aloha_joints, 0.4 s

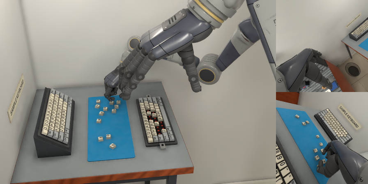R joints 36 39 -14 56 41 -76 -61, 576 -365 39, -1 0 -100, 83 55 -1, 11, tips 18 28 107, 17 65 108, 6 43 74, -10 40 66, -22 39 59. L joints 54 94 -36 99 75 -115 35, 454 273 475, 0 0 -100, -100 0 0, 96, tips 15 12 123, 21 -106 124, 4 -106 125, -12 -107 122, -28 -104 102. Torso joints 675. Base. Camera 498 743 750, -1 -85 -52, -100 1 0
[0.936, 1.643, -0.627, 1.732, 1.310, -2.008, 0.611, 1.00, 0.015, 0.012, 0.123, 0.021, -0.106, 0.124, 0.004, -0.106, 0.125, -0.012, -0.107, 0.122, -0.028, -0.104, 0.102, 0.637, 0.688, -0.240, 0.985, 0.708, -1.331, -1.064, 0.11, 0.018, 0.028, 0.107, 0.017, 0.065, 0.108, 0.006, 0.043, 0.074, -0.010, 0.040, 0.066, -0.022, 0.039, 0.059, 0.675, 0.000, 0.000, 0.000]

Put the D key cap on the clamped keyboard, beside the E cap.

[0.936, 1.643, -0.627, 1.732, 1.311, -2.009, 0.611, 1.00, 0.015, 0.012, 0.123, 0.021, -0.106, 0.124, 0.004, -0.106, 0.125, -0.013, -0.107, 0.122, -0.028, -0.104, 0.102, 0.512, 0.796, -0.201, 0.753, 0.469, -0.968, -0.567, 0.11, 0.018, 0.028, 0.108, 0.017, 0.065, 0.108, 0.006, 0.043, 0.074, -0.010, 0.040, 0.066, -0.021, 0.039, 0.059, 0.675, 0.000, 0.000, 0.000]
